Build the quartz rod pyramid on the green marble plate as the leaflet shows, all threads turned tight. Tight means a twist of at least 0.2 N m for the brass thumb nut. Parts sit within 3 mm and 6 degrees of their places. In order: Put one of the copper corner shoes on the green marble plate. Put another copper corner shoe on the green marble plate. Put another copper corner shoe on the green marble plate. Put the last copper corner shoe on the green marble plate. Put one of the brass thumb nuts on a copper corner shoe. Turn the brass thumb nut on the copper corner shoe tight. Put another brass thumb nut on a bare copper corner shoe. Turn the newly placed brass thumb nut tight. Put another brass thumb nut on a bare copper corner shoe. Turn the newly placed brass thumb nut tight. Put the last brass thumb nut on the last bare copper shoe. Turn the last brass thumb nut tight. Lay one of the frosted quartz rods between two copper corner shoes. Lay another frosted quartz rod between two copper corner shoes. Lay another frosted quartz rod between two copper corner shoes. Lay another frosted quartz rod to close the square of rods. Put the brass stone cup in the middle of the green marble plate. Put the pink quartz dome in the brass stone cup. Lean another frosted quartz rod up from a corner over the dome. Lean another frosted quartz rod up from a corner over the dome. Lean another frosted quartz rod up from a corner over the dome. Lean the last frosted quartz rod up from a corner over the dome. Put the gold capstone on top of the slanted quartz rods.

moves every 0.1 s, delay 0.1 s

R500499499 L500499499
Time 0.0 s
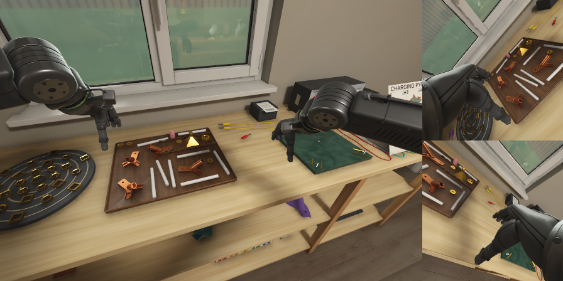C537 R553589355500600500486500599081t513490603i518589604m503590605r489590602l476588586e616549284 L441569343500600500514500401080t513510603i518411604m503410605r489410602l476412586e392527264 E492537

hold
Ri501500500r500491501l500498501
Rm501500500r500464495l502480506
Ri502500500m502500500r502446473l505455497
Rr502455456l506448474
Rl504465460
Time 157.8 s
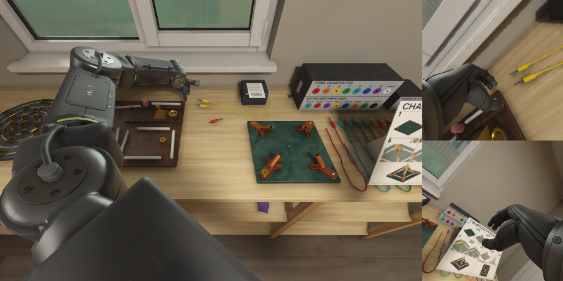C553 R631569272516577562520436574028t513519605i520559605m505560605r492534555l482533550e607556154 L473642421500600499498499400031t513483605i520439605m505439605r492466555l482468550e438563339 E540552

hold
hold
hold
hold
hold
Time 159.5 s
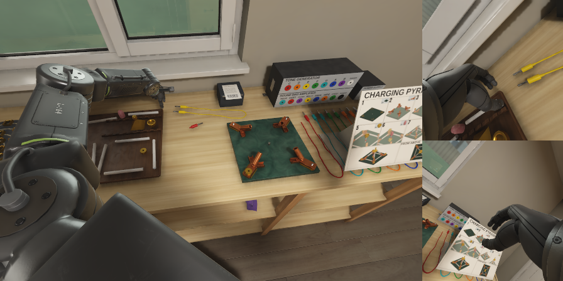C551 R621570295504577564506436576028t513519605i520559605m505560605r492534555l482533550e620556175 L436643413500600500519500402031t513483605i520439605m505439605r492466555l482468550e420565326 E529550

E430490
hold
hold
hold
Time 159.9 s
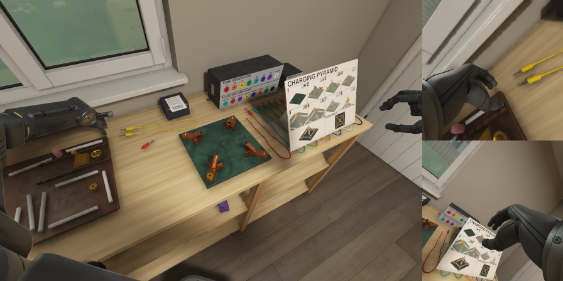C549 R597571326486577563484436575028t513519605i520559605m505560605r492534555l482533550e630557210 L387644387500600500546500411031t513483605i520439605m505439605r492466555l482468550e396566298 E513548

hold
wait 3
B498502500
B494508500
B488515500
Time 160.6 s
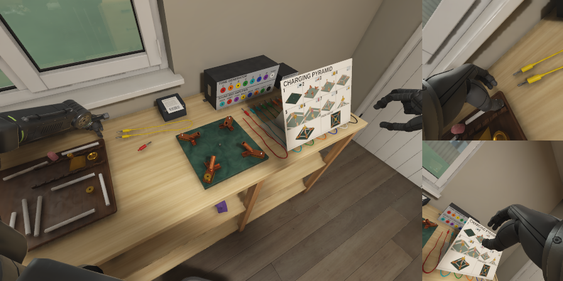C549 R596571327485577563483436575028t513519605i520559605m505560605r492534555l482533550e630557211 L385644385500600500547500412031t513483605i520439605m505439605r492466555l482468550e395566297 E512548

B481523499
B475531499
B469538499
B465543500
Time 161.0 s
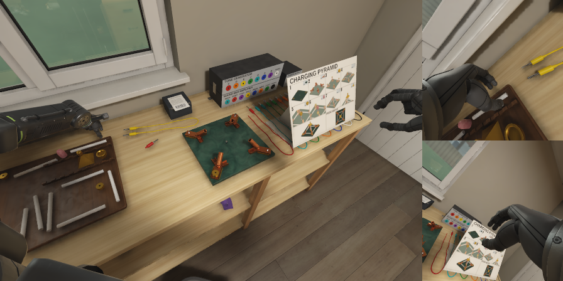C549 R596571326485577563483436575028t513519605i520559605m505560605r492534555l482533550e629557210 L384643385500600500547500412031t513483605i520439605m505439605r492466555l482468550e394566296 E512548

B461547500
B459551499
B457554499
B455556499
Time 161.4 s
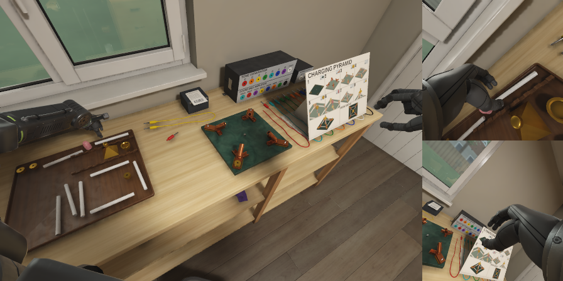C549 R596571327485577563483436575028t513519605i520559605m505560605r492534555l482533550e630557211 L385643385500600500547500412031t513483605i520439605m505439605r492466555l482468550e395566297 E512548

B455556499
B456554499
B458552499
B460549500
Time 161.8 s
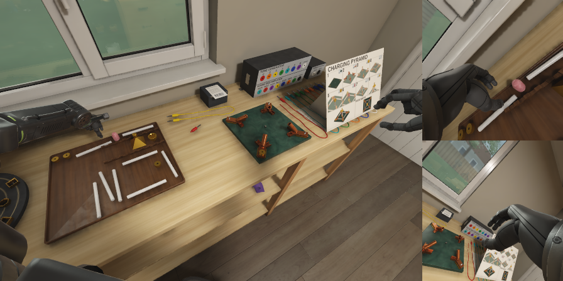C549 R596570327486577563483436575028t513519605i520559605m505560605r492534555l482533550e628557210 L385644385500600500547500412031t513483605i520439605m505439605r492466555l482468550e393566296 E512548

B464545499
B468539499
B473533499
B479526500
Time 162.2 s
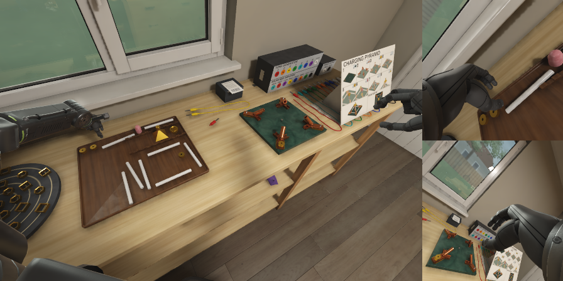C549 R597570327486577563483436575028t513519605i520559605m505560605r492534555l482533550e632557212 L386644386500600500547500412031t513483605i520439605m505439605r492466555l482468550e397566298 E512548

B485519500
L502499500 B491511500
hold
hold
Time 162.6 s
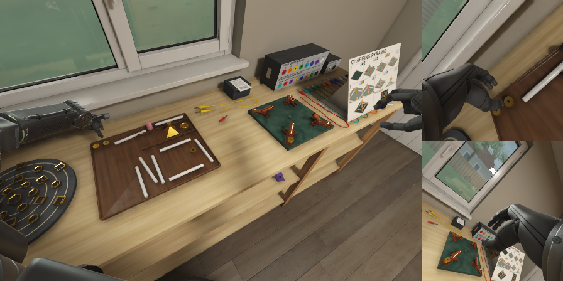C549 R597570327486577563483436575028t513519605i520559605m505560605r492534555l482533550e632557212 L386644386500600500547500412031t513483605i520439605m505439605r492466555l482468550e397566298 E512548

hold
hold
hold
L500507496
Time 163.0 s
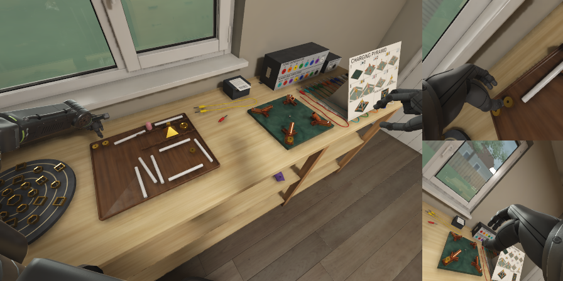C549 R596571327485577563483436575028t513519605i520559605m505560605r492534555l482533550e630557211 L385644385500600500547500412031t513483605i520439605m505439605r492466555l482468550e395566297 E512548

L501515494
L503522492
L503524492
L502526493
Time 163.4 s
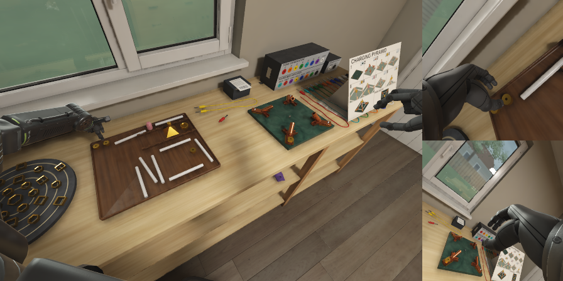C549 R596571327485577563483436575028t513519605i520559605m505560605r492534555l482533550e631557211 L385647384500600500547500412031t513483605i520439605m505439605r492466555l482468550e396567297 E512548

L501526495
L500523497
L500518499t500497500i500502500m500503500
L500511499t500495500i500505500m500505500
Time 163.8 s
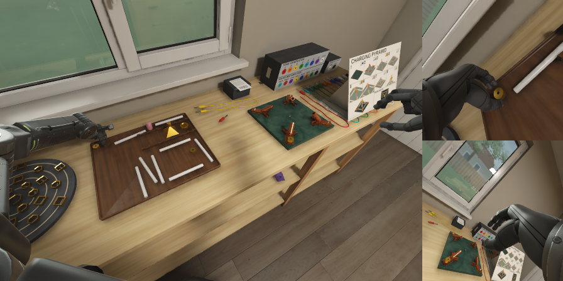C549 R596571327485577563483436575028t513519605i520559605m505560605r492534555l482533550e631557211 L386656383500600500547500412031t513483605i520439605m505439605r492466555l482468550e399572299 E512548

L500506499t500495500m500505500
Lt500495500i500505500m500505500
Lt500495500i500505500m500505500
Lt500500499i500503500m500505500
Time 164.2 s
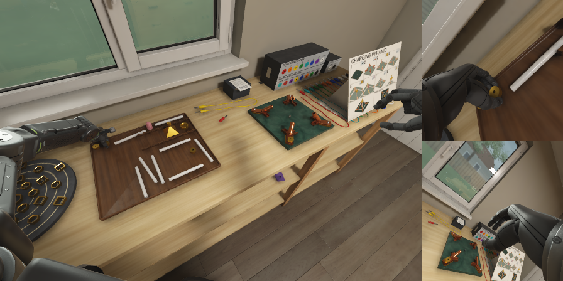C549 R596571327485577563483436575028t513519605i520559605m505560605r492534555l482533550e631557211 L386659383500600500547500412021t513478605i520444605m505444605r492466555l482468550e399573299 E512548

Lt500497499i500501499m500501499
Lt501491498i500503499m500502499r500500499l500499499
Lt501485497i499504499m500504498r500500498l501500498
Lt501485496i499506499m500505498
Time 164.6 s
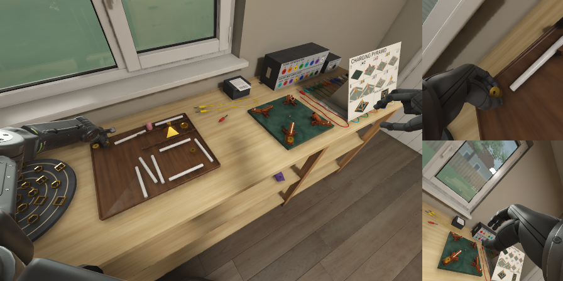C549 R596571327485577563483436575028t513519605i520559605m505560605r492534555l482533550e631557211 L386659383500600500547500412020t513478604i520445605m505446605r492466555l482467550e399573299 E512548

Li499508498m500507497r500500498l501500498
L500498499r500500498l501500498
L500492499r500500498
L502485500500499500500r500500498l500500498
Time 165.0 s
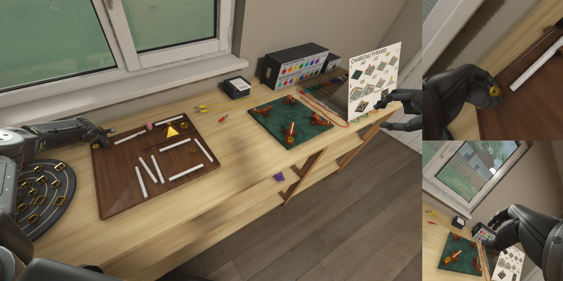C549 R596571327485577563483436575028t513519605i520559605m505560605r492534555l482533550e631557211 L386659383500600500547500412018t513476604i520445605m505446605r492466553l483467547e399573299 E512548

L510477507500498500500
L520471515500497500500r500500498l500500498
L536469524500495500500e516488517
L551469527500493500500e523488523
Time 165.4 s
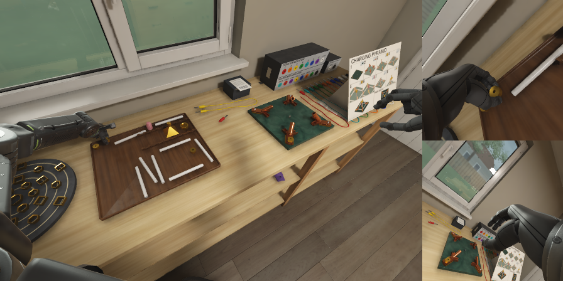C549 R596571327485577563483436575028t513519605i520559605m505560605r492534555l482533550e631557211 L388653385500600500548500413018t513476604i520445605m505446605r492466550l482467545e399571299 E512548

L563472524500492500500r500499498l500499499e526487523
L569474517500492500500e526489523
L572477507500492500500e524488520
L574480498501492500500e522487517
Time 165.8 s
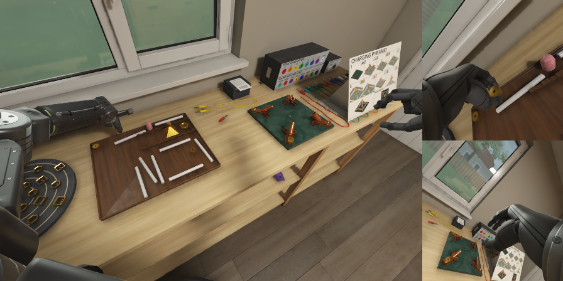C549 R596571327485577563483436575028t513519605i520559605m505560605r492534555l482533550e631557211 L405645392500600500555499416018t513476604i520445605m505446605r492465548l482467544e405567305 E512548

L574483489501492500500
L573486481500492500500r500499499l500499499
L566489476500492500500
L558491474500493500500
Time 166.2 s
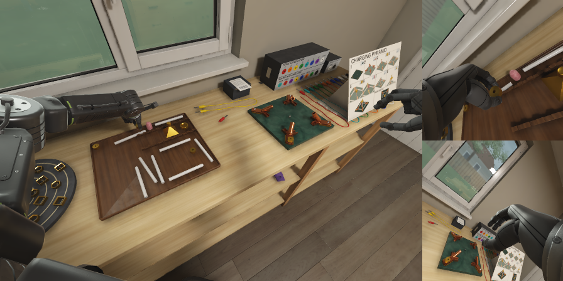C549 R596571327485577563483436575028t513519605i520559605m505560605r492534555l482533550e630557211 L428639391500600500562500422018t513476604i520445605m505446605r492465548l482466544e411563310 E512548

L546495475500494500500
L536498477499496500500
L524500483
L516502488
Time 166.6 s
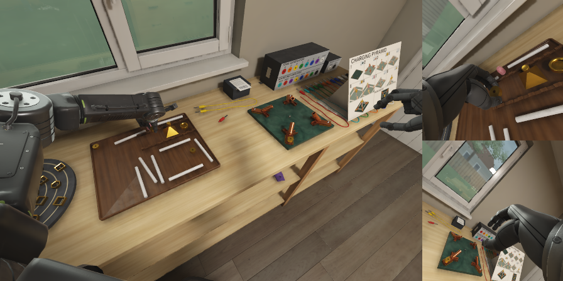C549 R596571327485577563483436575028t513519605i520559605m505560605r492534555l482533550e630557211 L444637384500600501567501426018t513476604i520445605m505446605r492464547l482465543e414562312 E512548

Le506497503
L504501496
hold
Lt502487496m500506498
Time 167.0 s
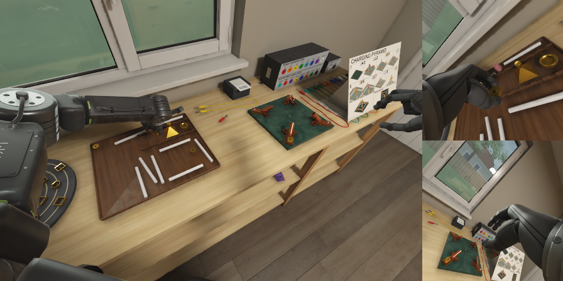C549 R596571327485577563483436575028t513519605i520559605m505560605r492534555l482533550e630557211 L448638381500600500568500427018t513476604i520445605m505446605r492464547l482465543e416562313 E512548

hold
hold
L499499499
hold
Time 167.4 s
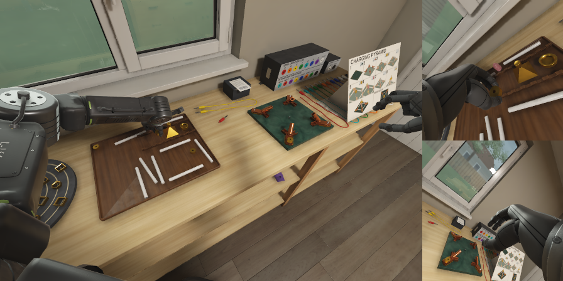C549 R596572327485577563483436575028t513519605i520559605m505560605r492534555l482533550e630557211 L448639381500600500568500427018t513476604i520445605m506446605r492464547l482465543e416562313 E512548

L498499499
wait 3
E502500
E517500
E545500
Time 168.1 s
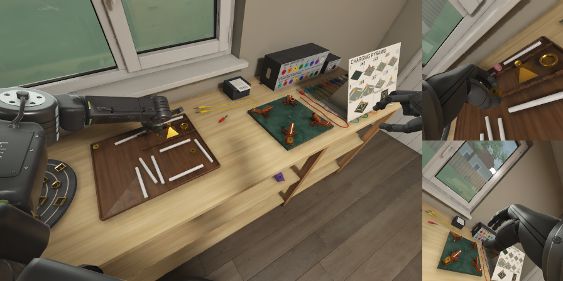C549 R596572327485577563483436575028t513519605i520559605m505560605r492534555l482533550e630557211 L448639381500600500568500427018t513476604i520445605m506446605r492464547l482465543e416562313 E512548

E580500
E611500
E633500
E640500
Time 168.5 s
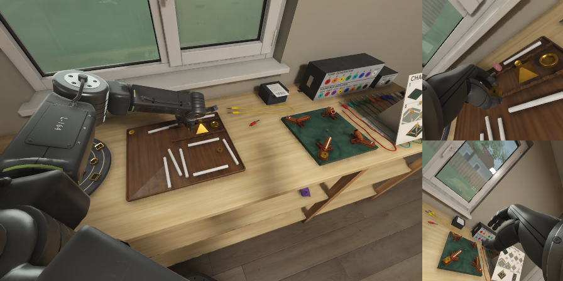C549 R623572290507577564509436576028t513519605i520559605m505560605r492534555l482533550e617557170 L500639390500600500540500408018t513476604i520445605m506446605r492464547l482465543e448562337 E531548

E633500
E611500
E578500
Li498509497
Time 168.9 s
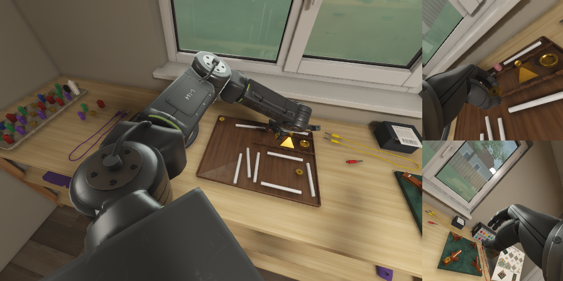C549 R637572226536577553544436563028t513519605i520559605m505560605r492534555l482533550e575557123 L576639372500600500492500400018t513476604i520445605m506446605r492464547l482465543e505562350 E559548

hold
hold
hold
hold
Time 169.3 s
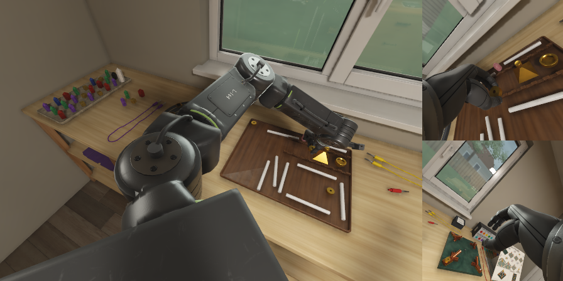C549 R635572206544577547552436556028t513519605i520559605m505560605r492534555l482533550e558557113 L597639359500600500477500403018t513477604i520446605m506446605r492464547l482465543e523562348 E568548

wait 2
B501499500
B504496500
B508491500
B512485500
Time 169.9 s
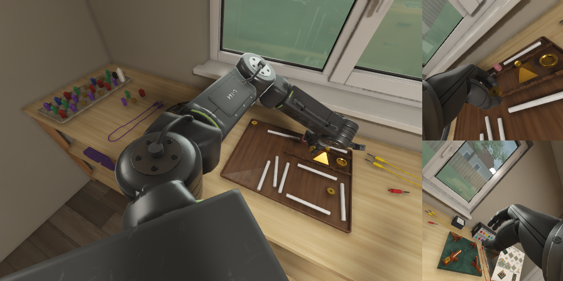C549 R635571206544576547552436556028t513519605i520559605m505560605r492534555l482533550e559557113 L597639359500600500477500403018t513477604i520446605m506446605r492464547l482465543e524562347 E568548

B516480500
B520476500
B524472501
B527468501
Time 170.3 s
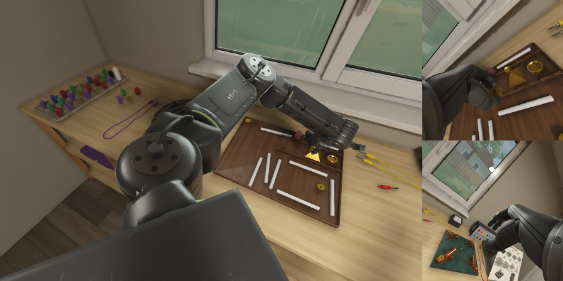C549 R635572206544577547553436556028t513519605i520559605m505560605r492534555l482533550e561557112 L597639359500600500477500403018t513477604i520446605m506446605r492464547l482465543e526562347 E568548

B530464501
B534460500
B537456500
B540453500
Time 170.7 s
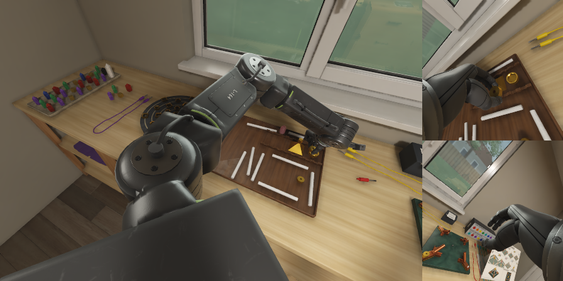C549 R635571206544577547552436556028t513519605i520559605m505560605r492534555l482533550e559557113 L597639359500600500477500403018t513477604i520446605m506446605r492464547l482465543e524562347 E568548

B542450501
B544448501
B545446501
B547444501
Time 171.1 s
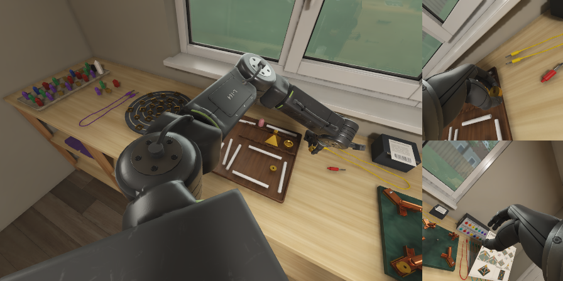C549 R635572206544577547553436556028t513519605i520559605m505560605r492534555l482533550e558557113 L597639359500600500477500403018t513477604i520446605m506446605r492464547l482465543e523562348 E568548

B548443501
B549442500
B549442500
B549442501
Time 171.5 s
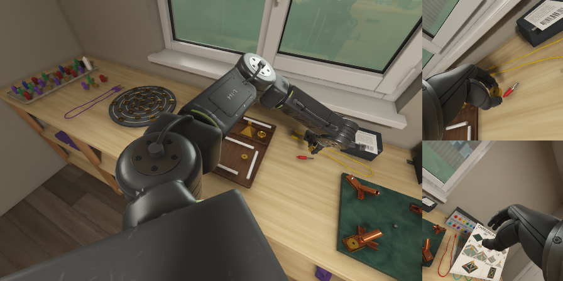C549 R635572206544577547553436556028t513519605i520559605m505560605r492534555l482533550e562557111 L597639359500600500477500403018t513477604i520446605m506446605r492464547l482465543e527562346 E568548

B549442501
B548443501
B547444501
B545446501
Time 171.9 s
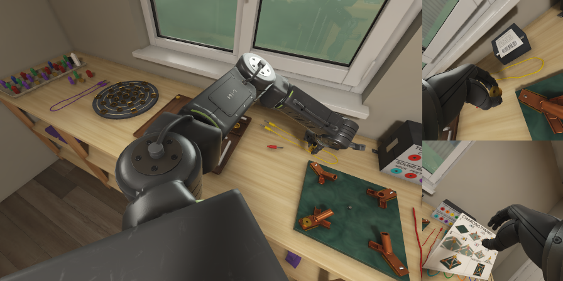C549 R635572206544577547553436556028t513519605i520559605m505560605r492534555l482533550e558557113 L597639359500600500477500403018t513477604i520446605m506446605r492464547l482465543e523562348 E568548

B543448500
B541451500
B539453501
B537456501
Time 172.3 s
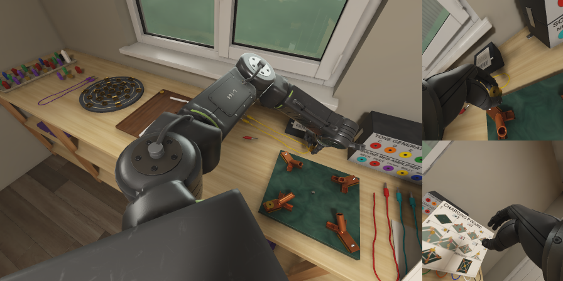C549 R635572206544577547553436556028t513519605i520559605m505560605r492534555l482533550e558557113 L597639359500600500477500403018t513477604i520446605m506446605r492464547l482465543e523562348 E568548

B534460501
B531464500
B527468500
B523473500
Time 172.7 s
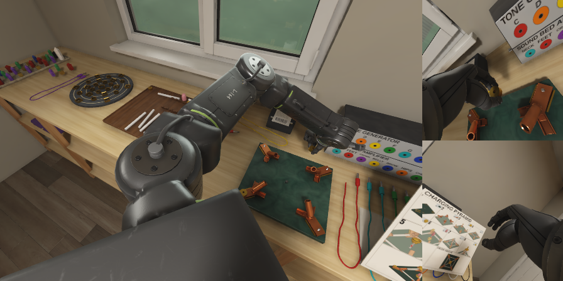C549 R635572206544577547553436556028t513519605i520559605m505560605r492534555l482533550e557557113 L597639359500600500477500403018t513477604i520446605m506446605r492464547l482465543e522562348 E568548

B519477501
B515482500
B511486500
B507491500
